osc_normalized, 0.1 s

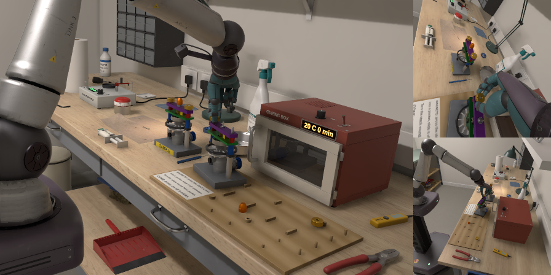R 583 148 162, -1 0 -100, 64 77 -1, 17, tips 14 31 124, 24 62 126, 6 63 125, -10 41 57, -22 41 52. Base. Camera -97 -702 456, 58 75 -31, 80 -59 7

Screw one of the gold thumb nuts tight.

[0.000, 0.000, 0.000, 0.000, -0.003, -0.154, 0.95, 0.000, 0.000, 0.000, 0.000, 0.000, 0.000, 0.000, 0.000, 0.000, 0.000, 0.000, 0.000, 0.000, 0.000, 0.000, 0.000, 0.000, 0.000]
